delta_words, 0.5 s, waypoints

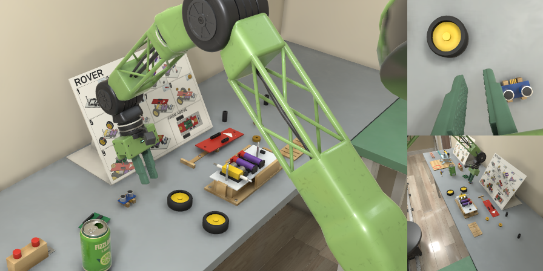R -95 938 1273, 33 91 -26, -62 0 -79, 22. Base. Camera 1794, 2 53 85, 100 -4 0

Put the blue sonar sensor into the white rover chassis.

R away 1 B497510500
